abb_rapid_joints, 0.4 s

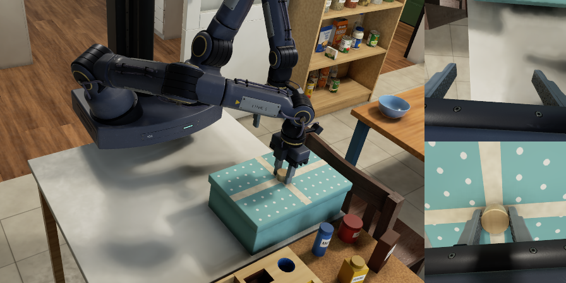R joints -25 84 41 45 -59 81 -33, 525 181 141, 0 -1 -100, 100 4 0, 37. L joints 4 10 -11 131 -29 38 8, 311 296 176, 1 0 -100, 1 -100 0, 110. Torso joints 563. Base. Camera 1202 -579 945, -66 48 -58, 53 84 10
T_ROB_R: MoveAbsJ [-24.6,83.5,41.1,44.7,-58.6,80.6,-33.1], vmax, fine, tool0;
T_ROB_R: g_MoveTo 36.5;
T_ROB_L: MoveAbsJ [4.4,9.5,-11.2,130.6,-29.3,37.8,8.0], vmax, fine, tool0;
T_ROB_L: g_MoveTo 109.7;
Set_torso [562.5];
Set_base [0.0,0.0,0.0];

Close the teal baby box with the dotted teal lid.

T_ROB_R: MoveAbsJ [-24.3,84.2,40.6,45.2,-58.8,79.6,-32.9], vmax, fine, tool0;
T_ROB_R: g_MoveTo 19.7;
Set_base [-0.3,0.0,0.0];
